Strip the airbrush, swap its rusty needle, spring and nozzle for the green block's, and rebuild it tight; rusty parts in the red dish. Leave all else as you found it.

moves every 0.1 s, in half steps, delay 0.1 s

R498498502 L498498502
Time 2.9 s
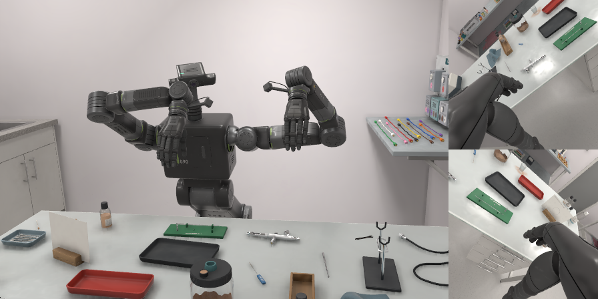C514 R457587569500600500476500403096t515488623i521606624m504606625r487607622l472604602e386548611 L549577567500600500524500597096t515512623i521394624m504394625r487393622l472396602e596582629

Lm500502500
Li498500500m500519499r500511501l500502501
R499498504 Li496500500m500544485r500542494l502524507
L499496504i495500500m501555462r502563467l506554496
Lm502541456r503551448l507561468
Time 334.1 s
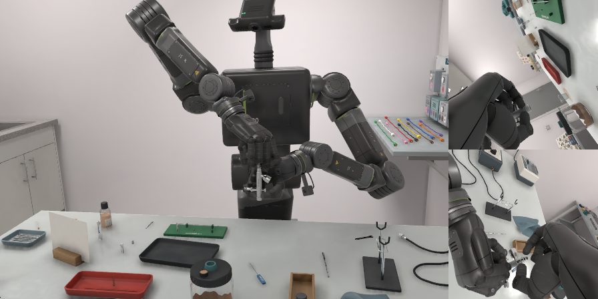C514 R516573482502600494573495432008t517531606i518563608m506543574r490540566l479539559e449480540 L515589481463524410593500462000t518465606i519446608m507455563r490457556l478458551e616605548

R496498502499528498500e516488506
R498498501499528498500
R501496502498528501500e490510491
R501498502498534501500e479522483
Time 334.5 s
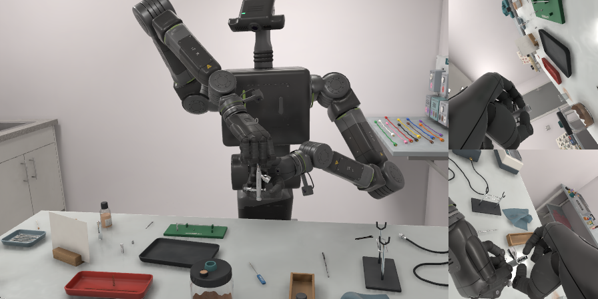C514 R516573482501600494558494419008t517531606i518563608m506543574r490540566l479539559e452477542 L515589480463524410593500462000t518465606i519446608m507455563r490457556l478458551e616605548

R501498502497558499500e497520477
R500498500498582496500e515526465
R501498502497598497500e530536449
R500498504497604499500e551536447
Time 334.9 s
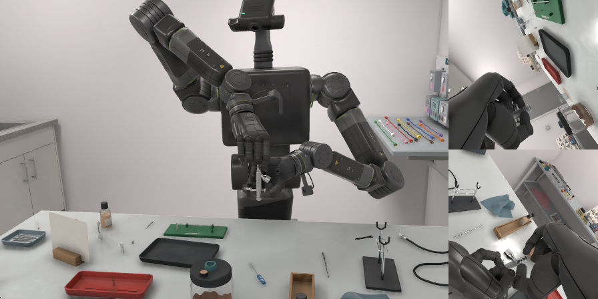C514 R516573482499600492523493403008t517531606i518563608m506543574r490540566l479539559e451482537 L515589480463524410593500462000t518465606i519446608m507455563r490457556l478458551e616605548

R501500506497590499500e556536453
R502500504500568500500e541536460
R500500504500540500500
R497498503500516500500
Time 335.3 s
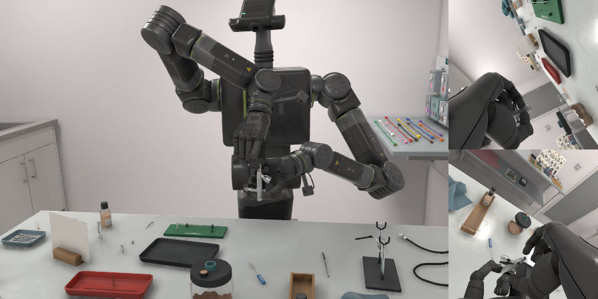C514 R516573482496600492461491408008t517531606i518563608m506543574r490540566l479539559e460489527 L515589480463524410593500462000t518465606i519446608m507455563r490457556l478458551e616605548

R497498503
hold
hold
R500496500t500505500i500495500e495512494
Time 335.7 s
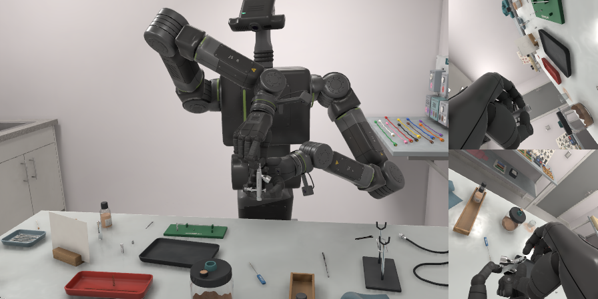C514 R516573482495600493455491411008t517531606i518563608m506543574r490540566l479539559e462490526 L515589480463524410593500462000t518465606i519446608m507455563r490457556l478458551e616605548

R500496500501500502500e491516491 Lt502480488
Ri500495500e495512494
R499498503i500495500
R501498502500498500500t500501500i500495500e494506496
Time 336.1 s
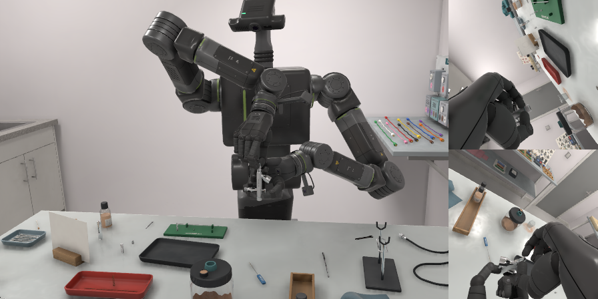C514 R516573482494600493455491411001t517535606i518559608m506543574r490540566l479539559e461492525 L515589480463524410593500462000t518465606i519446608m507455563r490457556l478458551e616605548

R501496502500496500500t500501500i501495500e489510494
R499498503500492500500t500498500i500499499e488510497
R499500503500488500500t501500499i501498498m500500499r500500499l500500499
R499498503500478500500t501501498m500500497r500500497l500500498
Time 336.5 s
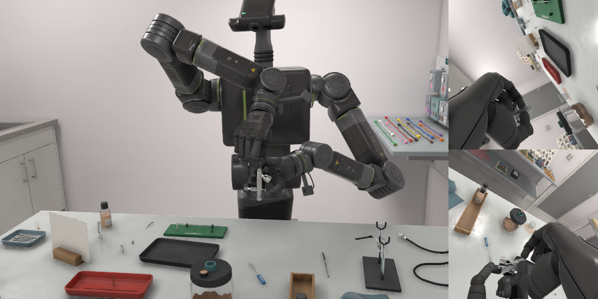C514 R516572482494600493457491410000t517535607i519555609m506543574r490540566l479539559e459494524 L515589480463524410593500462000t518465606i519446608m507455563r490457556l478458551e616605548

R499496503500466500500t500502499i500497499l501500497
R498498501500450500500m500500497r500500497
R498498501501436502500t500502500m500500497r500500497l501501498e432512515
R498498501503428501500m500500497l500501498
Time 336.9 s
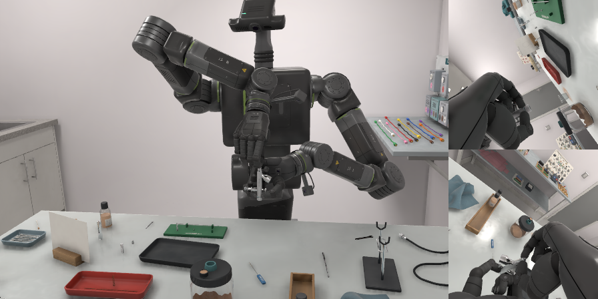C514 R516572482496600492480491402000t518535606i519554608m506544571r490540563l479539557e452495526 L515589480463524410593500462000t518465606i519446608m507455563r490457556l478458551e616605548

R498498501503426501500i500497499m500500497r500501498e426520522
R501500502502426499500
R501498502502428499500
R501500502503428501500e451524517
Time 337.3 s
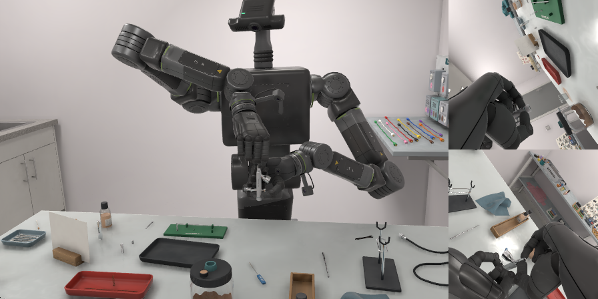C514 R516572482499600493531493405000t518535606i519554608m506544568r490541560l479540555e437499530 L515589480463524410593500462000t518465606i519446608m507455563r490457556l478458551e616605548

R501500502501428502500
R502498499501430502500
R502498499500432500500e467562490
R502498499500430500500
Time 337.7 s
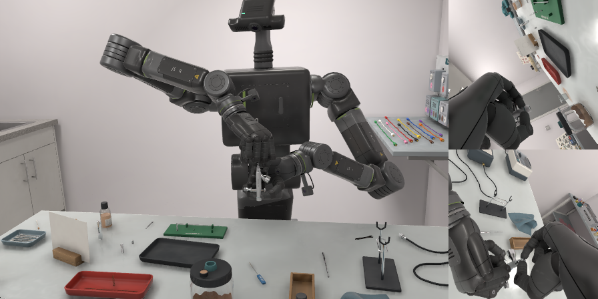C514 R516572482501600494573495432000t518535606i519554608m506544567r490541560l479540555e429505532 L515589481463524410593500462000t518465606i519446608m507455563r490457556l478458551e616605548

R499500503501428502500
R501500502503426501500
R503500503503426501500
R504500505501426502500
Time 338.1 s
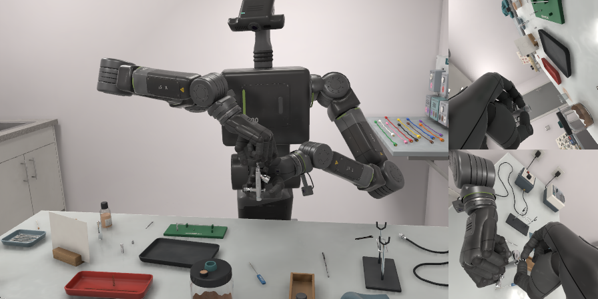C514 R516572481503600497597496476000t518535606i519554608m506544567r490541560l479540555e426520527 L515589480463524410593500462000t518465606i519445608m507455563r490457556l478458551e616605548

R502498505501426502500
R502498504501426502500e552524464
R503500503501426502500
R503500503501426502500
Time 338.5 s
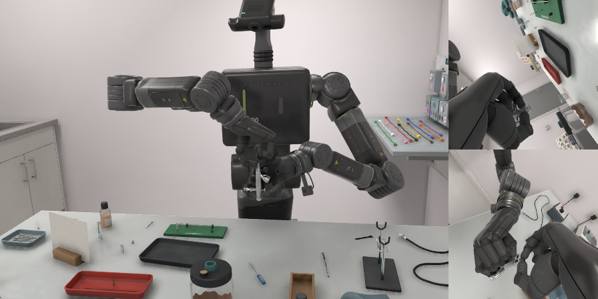C514 R517572482503600500596497527000t518535606i519554608m506544567r490541560l479540555e433528520 L515589480463524410593500462000t518465606i519445608m507455563r490457556l478458551e616605548

R502500504501426502500e574508465
R500500504501426502500
R500498504502426504500e579492476
R500500504502428504500
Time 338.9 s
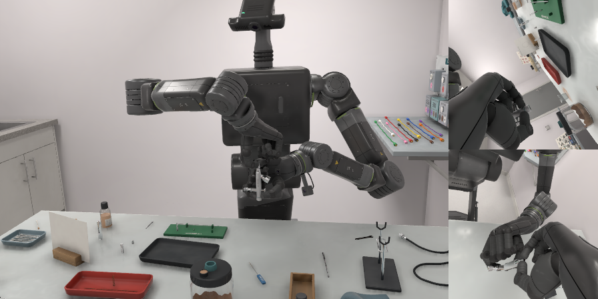C514 R517572482502600502569497572000t518535606i519554608m506544567r490541560l479540555e448530514 L515589480463524410593500462000t518465606i519445608m507455563r490457556l478458551e616605548

R502498504502428504500e580492484
R500498504501426502500
R500500504501426502500e573470496
R499500503501438502500e567446503
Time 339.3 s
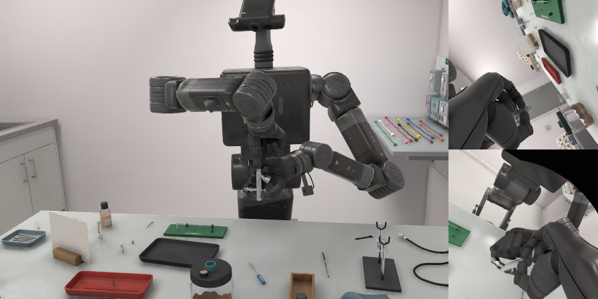C514 R517572483499600504523496597000t518535606i519554608m506544567r490541560l479540555e463529510 L515589480463524410593500462000t518465606i519445608m507455563r490457556l478458551e616605548

R498498501501452502500e559440509
R497498503501470502500e538462507
hold
hold
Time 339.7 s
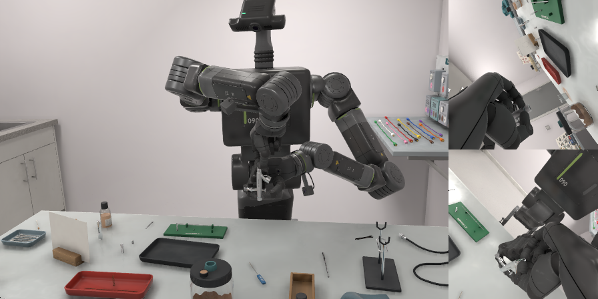C514 R517572483496600505487495599000t518535606i519554608m506544567r490541560l479540555e475519511 L515589480463524410593500462000t518465606i519446608m507455563r490457556l478458551e616605548

R498500501499502498500
R499500503499506498500t500501500i500499500
R499498503499518498500t500499500i500501500
R499498503499534498500e477494502
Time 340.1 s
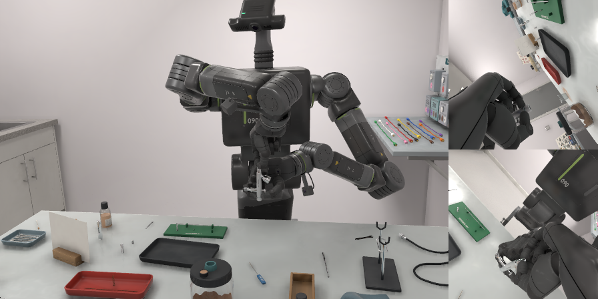C514 R517572483497600504488495599000t518535606i519554608m506544567r490541560l479540555e474519511 L515589480463524410593500462000t518465606i519446608m507455563r490457556l478458551e616605548

R499498503497556499500t500498500i500502500
R498498501497578499500t500497501i499503500e425512503
R498498501498594496500t500495501i499505500e398528506
R496500500498604496500t500496500i499507500m500500502r500500502l500500502e383530517
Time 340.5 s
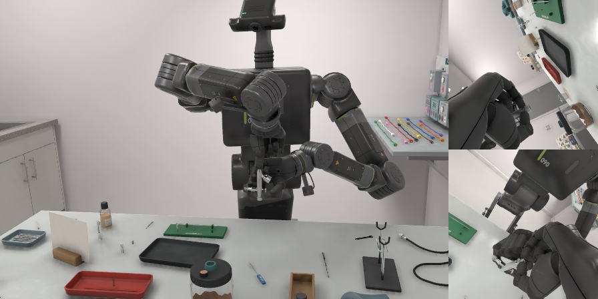C514 R518572483498600504525497597002t517533607i519556608m506544567r490541560l479540555e465519512 L515589480463524410593500462000t518465606i519446608m507455563r490457556l478458551e616605548

R496498500497606497500t500499500m500499504r500500503
R498496501497606497500r499501503l500500503
R499494503497608497500t500501500m500499503r499500502e399470554
R499496503497606497500m500500502r500500502l500500502
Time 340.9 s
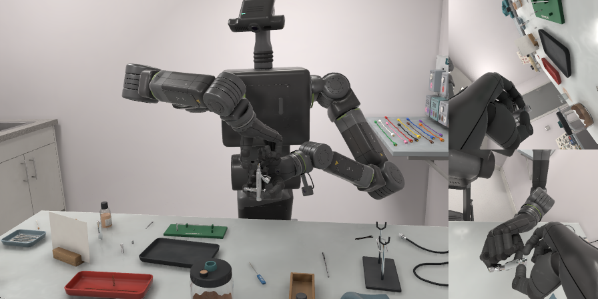C514 R517573482502600502584498554008t517530607i518563608m506543571r490541563l479540557e442521517 L515589480463524410593500462000t518465606i519446608m507455563r490457556l478458551e616605548

R498496501496604495500m500500502e440438557
R499498503496600495500m500501502l500499501
R501496502497592497500r500499501
R503496503497582499500e551370550
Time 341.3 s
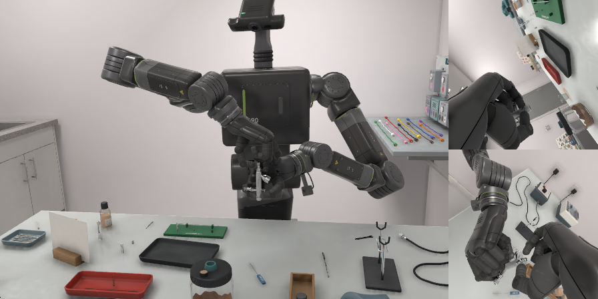C514 R517573482503600497598496483007t517530607i518563608m506543573r490541565l478540559e430509529 L515589480463524410593500462000t518465606i519446608m507455563r490457556l478458551e616605548

R503498503497574499500r500499501l501500501
R502496504497558499500
R499496503499540498500e587420538
R498496501499530498500e546466519
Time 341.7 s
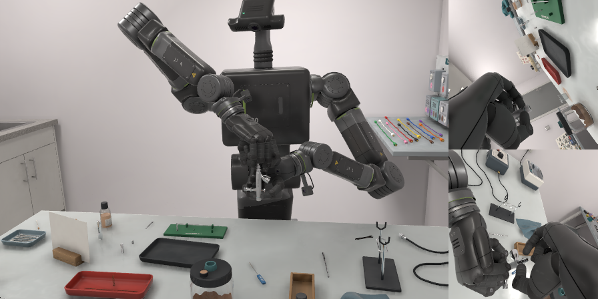C514 R517573482502600494577495437008t517530607i518563608m506543574r490540566l479539560e446482539 L515589480463524410593500462000t518465606i519446608m507455563r490457556l478458551e616605548

R496500502499528498500e524484509
R496498500500528500500e518488505
R498498501500528500500e506498499
R503496501499528498500
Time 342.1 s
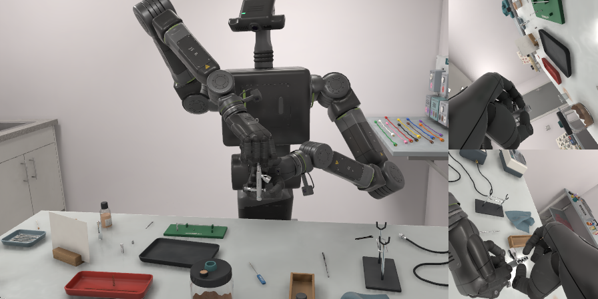C514 R516573482501600494562494422008t517530607i518563608m506543574r490540566l479539560e453477542 L515589480463524410593500462000t518465606i519446608m507455563r490457556l478458551e616605548

R501498502499534498500e483518486
R501498502497558499500e497518479
R499498503497584499500e513526466
R502498504497600499500e530538449
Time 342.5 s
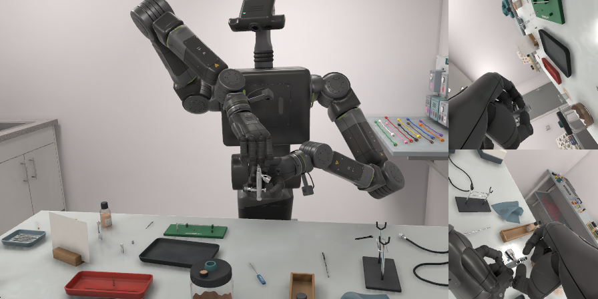C514 R516573482500600493539493408008t517530607i518563608m506543574r490540566l479539560e451479540 L515589480463524410593500462000t518465606i519446608m507455563r490457556l478458551e616605548

R502498504497602499500e544546441
R502500504497588499500e545546445
R500500504499570498500e537542455
R498500505500542500500
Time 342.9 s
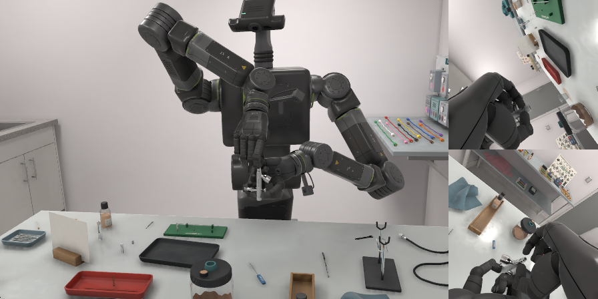C514 R516572482496600492472491404008t517530607i518563608m506543574r490540566l479539560e458488529 L515589480463524410593500462000t518465606i519446608m507455563r490457556l478458551e616605548

Re510512489
hold
R499498503500500500500
hold
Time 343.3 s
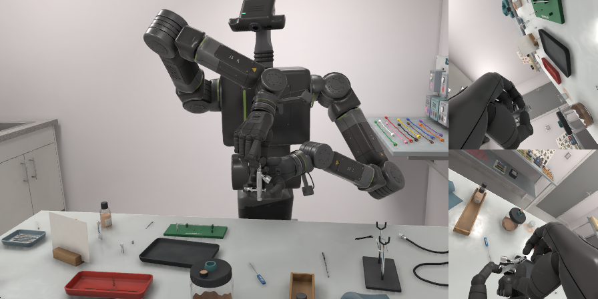C514 R516572482495600493455491411008t517530607i518563608m506543574r490540566l479539560e461491526 L515589480463524410593500462000t518465606i519446608m507455563r490457556l478458551e616605548

Rt500505500i501495500
R498498501502500499500e491510495
R497498499i501495500e488514492
Rt500502500i500495500
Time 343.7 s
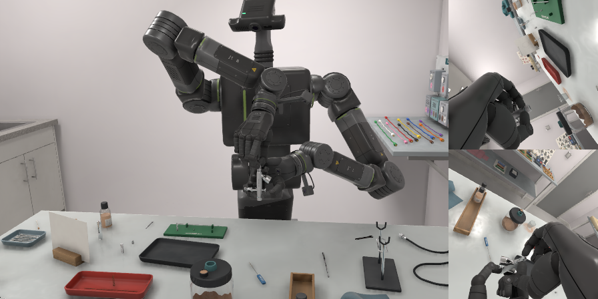C514 R516572482495600493455492411002t517534607i519559608m506543574r490540566l479539560e461492525 L515589480463524410593500462000t518465606i519446608m507455563r490457556l478458551e616605548

Ri500495500
R499498503500498500500t500502500i500495500e491510495
R499498503500494500500t500498499i500499499e487514495
R499500503500492500500t501501498i501498498m500500498r500501498l500500498
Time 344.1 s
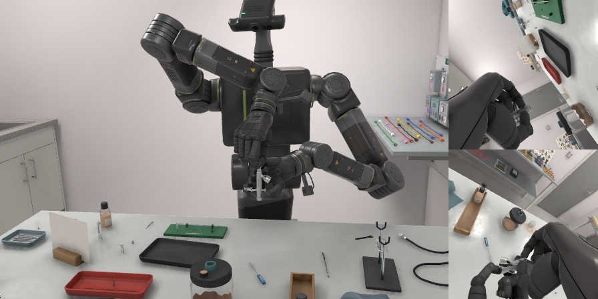C514 R516572482495600494455492411000t517536607i519555609m506543574r490540566l479539560e459494524 L515589480463524410593500462000t518465606i519446608m507455563r490457556l478458551e616605548

R499498503500486500500m500500497r500500497
R499498503500474500500t500503499i500497499m500500497l500500497
R498498501500458500500m500500497r500500497
R498498501501442502500i500497499m500500497l500500498
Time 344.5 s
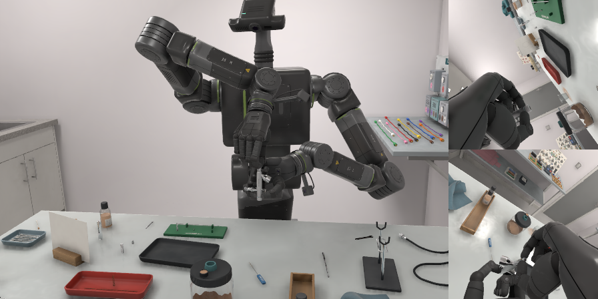C514 R516573482496600493469492405000t518535606i519554608m506543571r490540563l479539557e455495524 L515589480463524410593500462000t518465606i519446608m507455563r490457556l478458551e616605548

R498498501503432501500r500501498l500501498e431514517
R498498501502428499500m500501498r500501498
R501498502502428499500l500501498
R501500502500428500500e437524521
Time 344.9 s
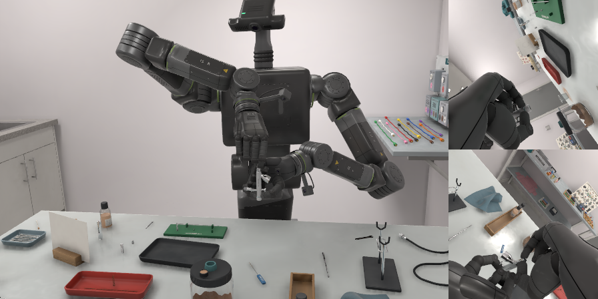C514 R516572482499600493517493402000t518535606i519554608m507544568r490541561l479540555e442498528 L515589480463524410593500462000t518465606i519445608m507455563r490457556l478458551e616605548

R501500502500426500500
R501498502503426501500
R500498500503428501500
R502498499502430499500
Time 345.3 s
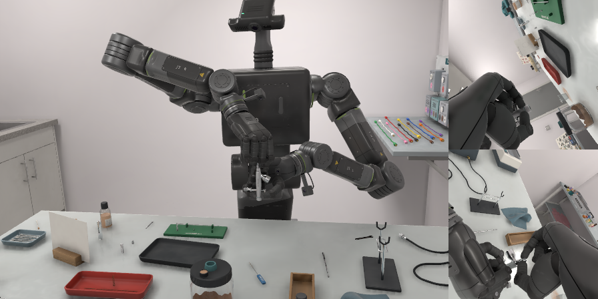C514 R516572482501600495564495423000t517535606i519554608m507544568r490541560l478541554e430503531 L515589480463524410593500462000t518465606i519445608m507455563r490457556l478458551e616605548

R503498501500430500500e472572486
R503498501500428500500
R500500500501426502500
R501500502501426502500
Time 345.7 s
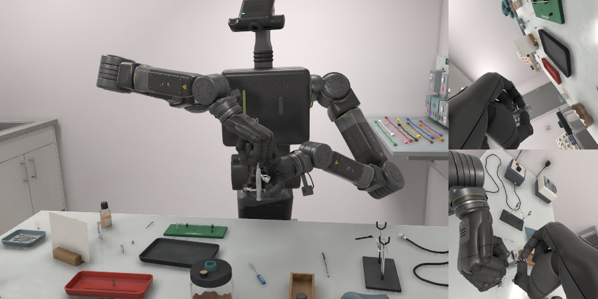C514 R517572481503600497593496463000t517535606i519554608m507544568r490541560l478541554e425516529 L515589480463524410593500462000t518465606i519445608m507455563r490457556l478458551e616605548

R503500503503426501500
R504498505503426501500e539538465
R503498503501426502500
R502498504500426500500
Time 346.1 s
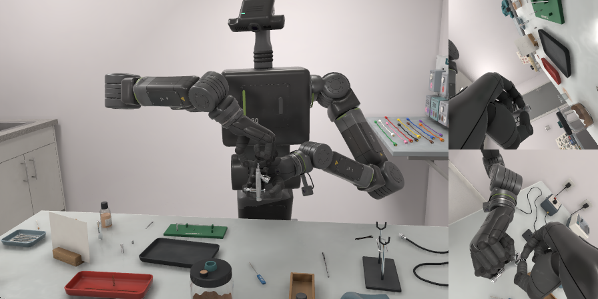C514 R517572482503600500599497515000t517535606i519554608m507544568r490541560l478541554e430527523 L515589480463524410593500462000t518465606i519445608m507455563r490457556l478458551e616605548

R502498504500428500500e560514467
R502500504501428502500l500500501
R502500504501428502500
R502500504501428502500e576502473
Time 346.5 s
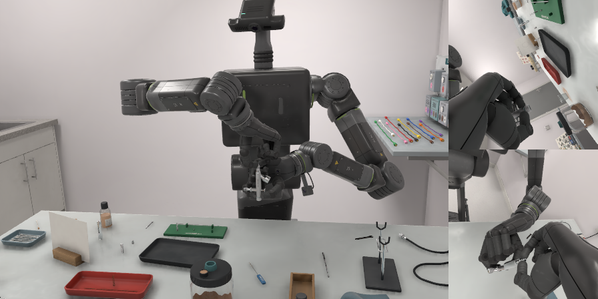C514 R517572482503600502578496563000t517535606i519554608m507544568r490541560l478541554e442530516 L515589480464525410593500462000t518465606i519445608m507455563r490457556l478458551e616605548

R502498504501426502500e580490478
R500498504502426504500
R500500504502426504500e579494487
R500498504501428502500e575480491
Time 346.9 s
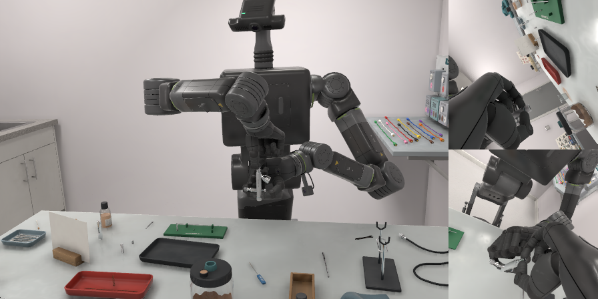C514 R517572482500600505536496593000t517535606i519554608m507544568r490541560l478541555e458530511 L515589480463524410593500462000t518465606i519445608m507455563r490457556l478458551e616605548

R500498504501432502500i501497498e569450502
R499498503501442502500e563438509
R497498503500460500500e549448507
R497498503500480500500i500497499 Lt501480488
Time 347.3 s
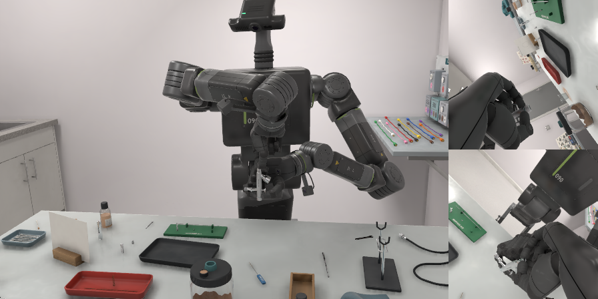C514 R517572483497600505492495600000t517535606i519554608m507544568r490541560l478541555e472522511 L515589480463524410593500462000t518465606i519446608m507455563r490457556l478458551e616605548

hold
hold
R498500501
hold
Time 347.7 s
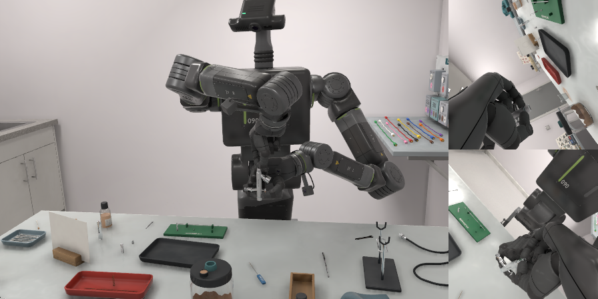C514 R517572483497600505486495599000t517535606i519554608m507544567r490541560l478541555e475518511 L515589480463524410593500462000t518465606i519445608m507455563r490457556l478458551e616605548

Rt500501500i500499500
R500500504499504498500t500499500i500501500
R499500503499516498500
R498498501499530498500t500498500i500502500
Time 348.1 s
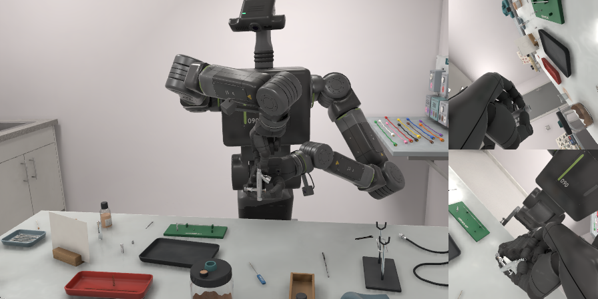C514 R517573483497600504489495599000t517535606i519554608m507544567r490541560l478541555e475519511 L515589480463524410593500462000t518465606i519445608m507455563r490457556l478458551e616605548

R498498501497552499500t500497501i500503500e461494502
R498498501497574499500t500495500i499506500e434502503
R498498501499592498500i499507500m500499503r500500502l500499502e405518507
R496498502498602496500t500499500m500499505l501498503e386530514
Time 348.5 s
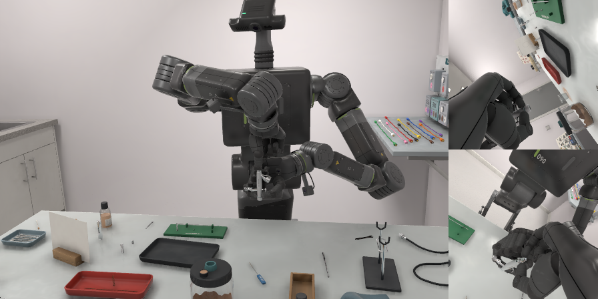C514 R517573482499600504530497595006t517531607i518559608m507544568r490541560l478541555e466518512 L515589480463524410593500462000t518465606i519445608m507455563r490457556l478458551e616605548

R496496500497606497500m500500505
R496496502497608497500m500500504r500500502l501499502
R499494503497608497500l500500502e399476549
R499498503497606497500i500500499r499500502e417458554
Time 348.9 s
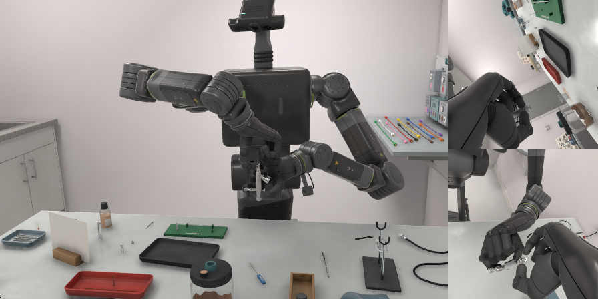C514 R517573482502600501587497548008t517530607i518563608m507543573r491541563l479539558e443521517 L515589480463524410593500462000t518465606i519445608m507455563r490457556l478458551e616605548

R498498501497606497500r499500502
R498498501497602497500e464420557
R501496502497596497500
R503496503497588497500r500499501e546366554
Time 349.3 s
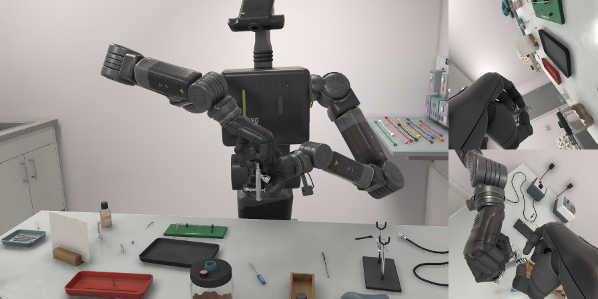C514 R516573481503600497597497477008t517531607i518563608m507543574r490541565l479539559e430510528 L515589480463524410593500462000t518465606i519445608m507455563r490457556l478458551e616605548

R504498505498578496500
R502496504499558498500
R498496501500540500500e589418537
R498498501500532500500e551460521
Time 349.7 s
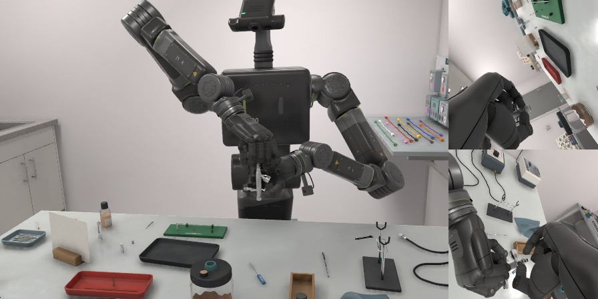C514 R517573482502600495575495434008t517531607i518563608m507543574r490540566l479539559e445483539 L515589480463524410593500462000t518465606i519445608m507455563r490457556l478458551e616605548

R496498502500530500500e527480512
R498498501499530498500e520486506
R498498501497528499500
R501498502498528501500e495506494
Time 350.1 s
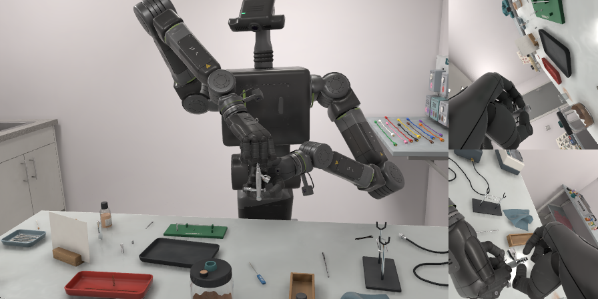C514 R516573482502600494559494420008t517531607i518563608m507543574r490540566l479539559e453477542 L515589480463524410593500462000t518465606i519445608m507455563r490457556l478458551e616605548

R501498502500542500500e479524483
R501498502499566498500e480538465
R499498503497588497500e500546452
R499496503497600497500e540532452
